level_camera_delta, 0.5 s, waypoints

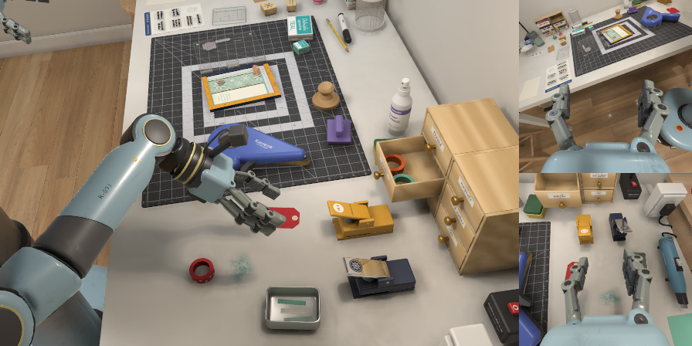R -28 626 475, 76 64 -10, -2 -13 -99, 59. L -600 595 1083, 90 43 -7, -19 23 -95, 104. Camera 767, -6 75 66, 100 8 0

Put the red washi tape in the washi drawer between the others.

R378527476498489510500 L500500500
